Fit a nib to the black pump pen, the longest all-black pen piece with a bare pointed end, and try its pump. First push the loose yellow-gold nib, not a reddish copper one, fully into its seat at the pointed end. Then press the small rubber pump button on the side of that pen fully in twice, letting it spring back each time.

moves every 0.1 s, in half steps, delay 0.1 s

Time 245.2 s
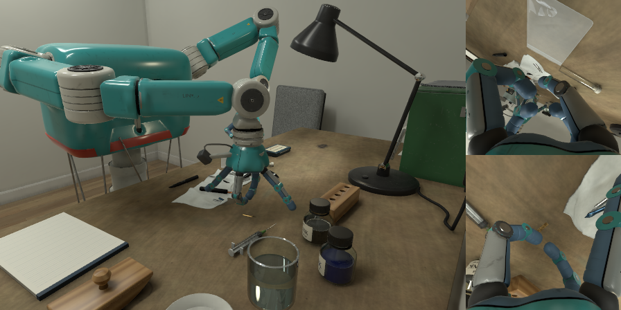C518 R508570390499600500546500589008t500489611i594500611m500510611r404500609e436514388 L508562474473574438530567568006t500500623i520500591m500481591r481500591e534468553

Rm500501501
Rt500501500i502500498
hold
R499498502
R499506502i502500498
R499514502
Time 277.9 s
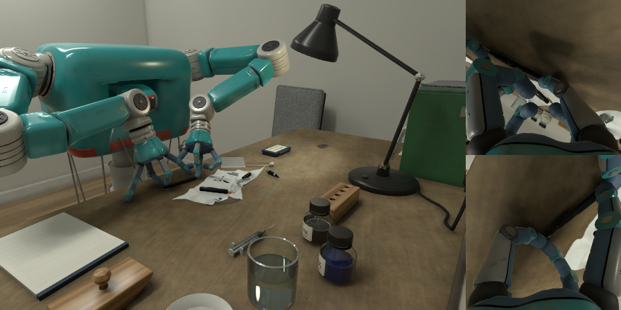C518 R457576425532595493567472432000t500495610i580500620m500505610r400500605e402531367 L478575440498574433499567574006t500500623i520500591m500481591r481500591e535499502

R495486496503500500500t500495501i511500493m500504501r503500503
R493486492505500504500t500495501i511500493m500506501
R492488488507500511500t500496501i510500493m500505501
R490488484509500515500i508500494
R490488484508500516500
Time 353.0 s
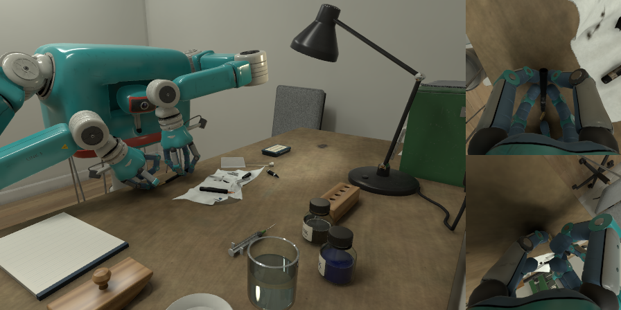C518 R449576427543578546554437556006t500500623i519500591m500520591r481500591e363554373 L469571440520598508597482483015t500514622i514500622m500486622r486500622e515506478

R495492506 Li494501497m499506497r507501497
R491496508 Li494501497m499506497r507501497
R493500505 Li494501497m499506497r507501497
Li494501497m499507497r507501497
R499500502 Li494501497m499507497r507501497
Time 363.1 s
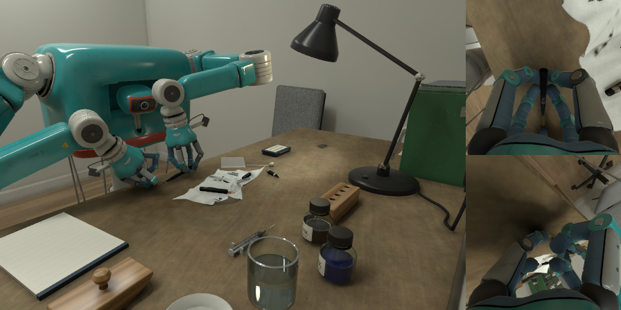C518 R448576429543578546554437556006t500500623i519500591m500520591r481500591e363554373 L471571446519598509597482487015t500514622i514500622m500486622r486500622e519506481

R499498502 Li494502497m499506497r507502497
Li494502497m499506497r507502497
Li494502497m499506497r507502497
Li495502497m499506497r507502496
L500498500i495502497m499506497r507502496
L500500500i494502498m499506498r507502497
L498500499i494502497m499506497r506502497
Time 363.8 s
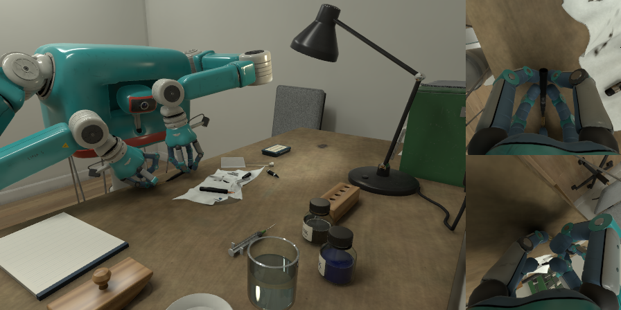C518 R448576429543578546554437556006t500500623i519500591m500520591r481500591e363554373 L471571445519598509597482487015t500514622i514500621m500486622r486500621e519506481

L496498499i494502497m499506497r506502497
Li494502497m499507497r507502497
Li494502497m499506497r507502497
Lt500495497i494502498m499506497r507502497
Li495502498m499506497r507502497
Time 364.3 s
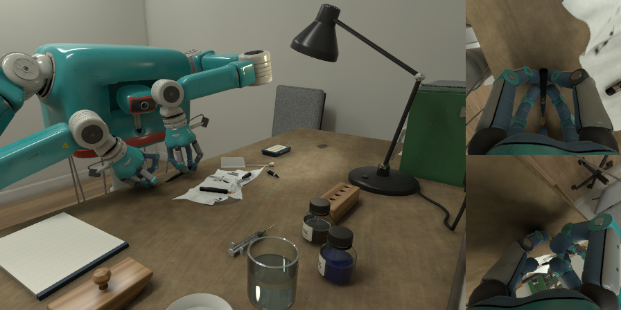C518 R448576429543578546554437556006t500500623i519500591m500520591r481500591e363554373 L471572445519598509597482487015t500514622i514500621m500486622r486500622e519506481

Li494502498m499506497r507502497
L498498499t500495498i494502497m499507497r506502497
L497498498i494502497m499507497r506502497
L494498498i494502497m499507497r506502497
L494496498i494502497m499507497r506502497
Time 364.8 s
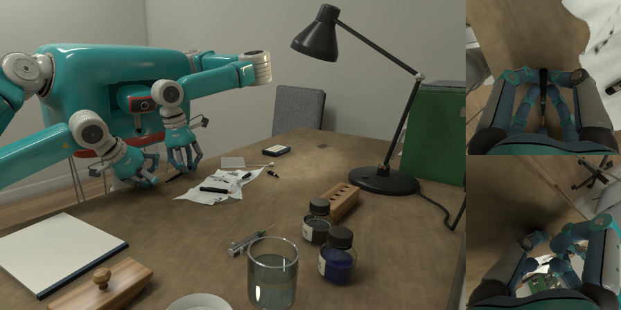C518 R448576429543578546554437556006t500500623i519500591m500520591r481500591e363554373 L471572445519598509597482487015t500514622i514500622m500486622r486500622e518506481

L494496498i494502497m499507497r506502497
L495498496i494502497m499507496r506502497
L495498496i494502497m499507496r506502497
L494498498i494502498m499507497r506502498
L494498498i494502497m499506497r507502497
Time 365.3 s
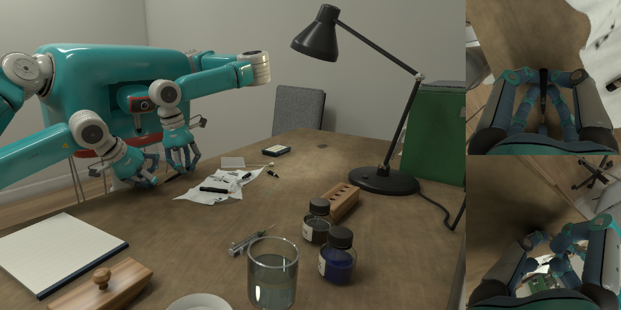C518 R448576429543578546554437556006t500500623i519500591m500520591r481500591e363554373 L469572444519598509597482487014t500514622i514500622m500486622r486500622e517506480

L494498498i494502497m499506497r507502497
Li494502497m499506497r507502497
Li494502497m499506497r507502497
Li494502497m499506497r507502497
Li494502497m499506497r507502497
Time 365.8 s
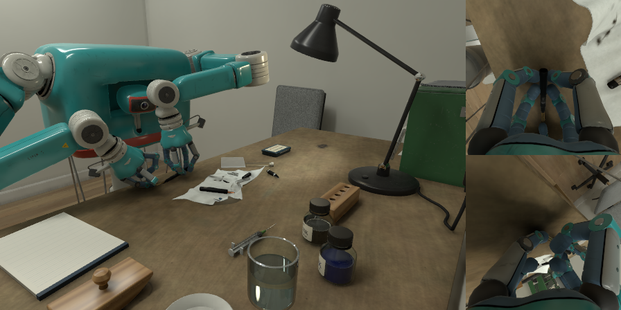C518 R448576429543578546554437556006t500500623i519500591m500520591r481500591e363554373 L468572443519598509597482487015t500514622i514500622m500486622r486500622e516506479

Li494502497m499507497r506502497
Li494502497m499507497r506502497
Li494502497m499506497r507502497
Li494502497m499507497r507502497
Li495502498m499507497r506502497
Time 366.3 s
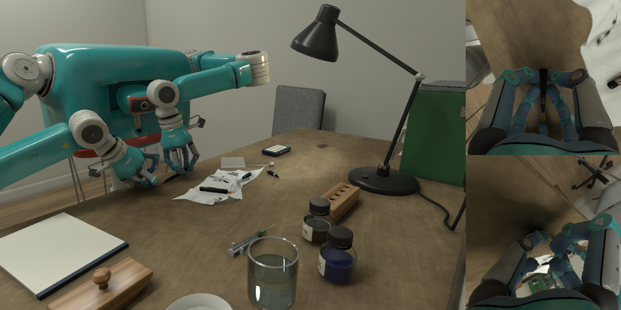C518 R448576429543578546554437556006t500500623i519500591m500520591r481500591e363554373 L468572443519598509597482487015t500514622i514500622m500486622r486500622e516506479

L497496498i495502498m499507497r506502497
Li494502498m499507497r507502497
L496496499i494502497m499507497r506502497
L496496499i494502497m499507496r506502497
L496496499i494502497m499507496r506502497
Li494502497m499507496r506502497
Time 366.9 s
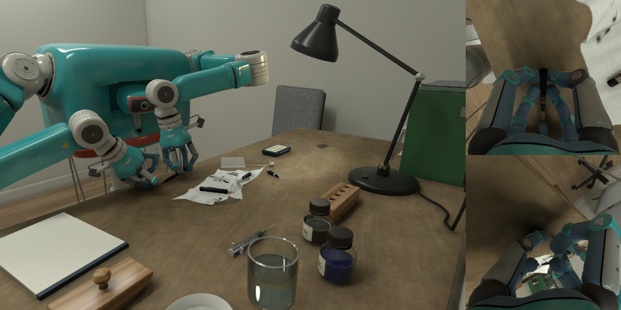C518 R448576429543578546554437556006t500500623i519500591m500520591r481500591e363554373 L468571443519598509597482487015t500514622i514500622m500486622r486500622e516506478

Li494502497m499506497r506502497
Li494502497m499506497r506502497
Li494502497m499506497r506502497
Li494502497m499506497r506502497
L498498499i494502497m499506497r506502497
L497498498i494502497m499506497r506502497
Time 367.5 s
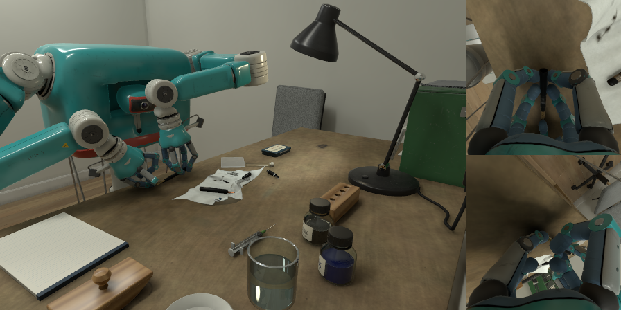C518 R448576429543578546554437556006t500500623i519500591m500520591r481500591e363554373 L468571443519598509597482487015t500514622i514500622m500486622r486500622e515506478

L496498499i494502497m499506497r506502497
L496498499i495502497m499506497r506502497
Li495502497m499506497r506502497
Li494502497m499506497r506502497
L499498502i494502498m499506497r506501497
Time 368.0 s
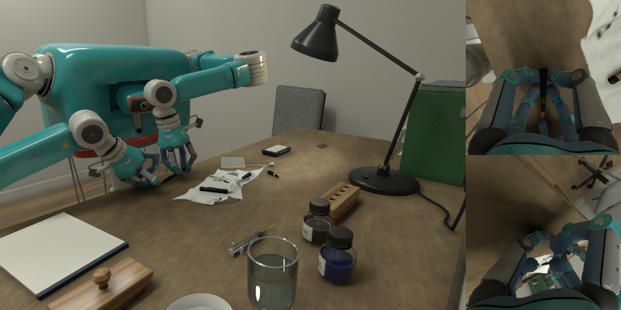C518 R448576429543578546554437556006t500500623i519500591m500520591r481500591e363554373 L467572442519598509597482487015t500514622i514500621m500486622r486500621e515506478

Li494501498m499506497r506501497
Li494501498m499506497r506501498
Li494501497m499506497r506501497
Li494501497m499506497r506501497
Li494501497m499506497r506501497
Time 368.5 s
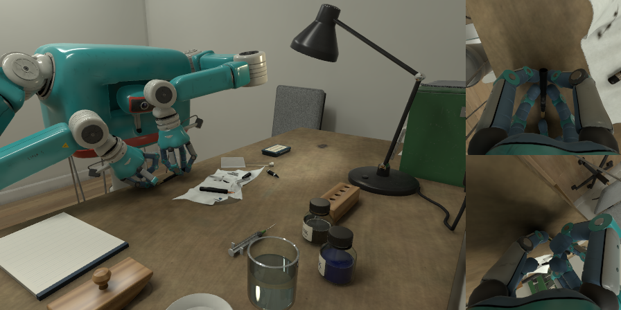C518 R448576429543578546554437556006t500500623i519500591m500520591r481500591e363554373 L467572442519598509597482487015t500514622i514500622m500486622r486500622e515506478

Li494501497m499506497r506501497
L497498500i494501497m499506497r506501497
L496498499i494501497m499506497r506501497
L496498499i494501497m499506497r506501497
Li494501497m499506497r506501497
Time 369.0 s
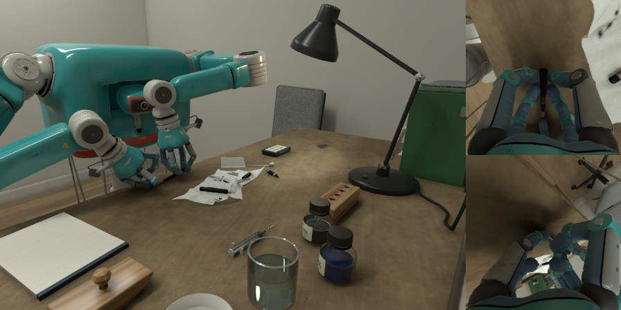C518 R448576429543578546554437556006t500500623i519500591m500520591r481500591e363554373 L467572442519598509597482487015t500514622i514500622m500486622r486500621e514506477

L497498500i494501497m499506497r506501497
Li494501497m499506497r506501497
Li494501498m499506497r506501498
Li494501498m499506497r506501498
R498498499 Li494501497m499506497r506501497
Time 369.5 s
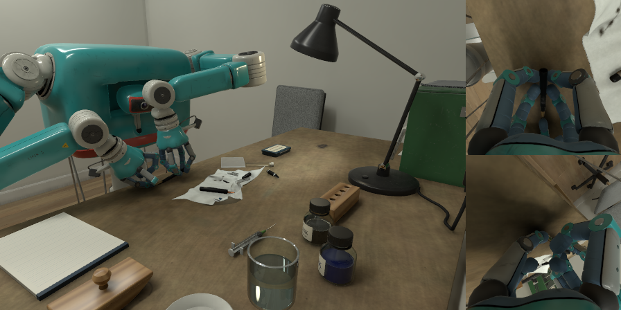C518 R448576429543578546554437556006t500500623i519500591m500520591r481500591e363554373 L466572442519598509597482487015t500514622i514500622m500486622r486500621e514506477

R497498498 Li494501497m499506497r506501497
R495498496 L502500501496498505500i494501497m499506497r506501497
R495496496 L502502504491498511500i494501497m499506497r506501497
R497496498 L502504507489496514500i494501497m499506497r506501497
R496496499 L502506507488494516500i494501497m499506497r506501497
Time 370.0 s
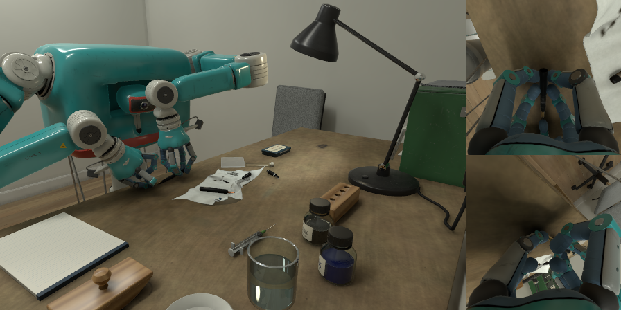C518 R447576428543578546554437556006t500500623i519500591m500520591r481500591e361554373 L466572442515599506598485488015t500514622i514500622m500486622r486500622e516507479

R496494499 L499506507488492516500i494501497m499506497r506501498
R497492500 L497504508488490516500i494501497m499506497r506501498
R499488502 L495500509486490514500i494501497m499506497r506501498
R499486502 L494496511489488511500i494501497m499506497r506501497
R500486500 L494492508493490509500t500494497i494501497m499506497r506501497
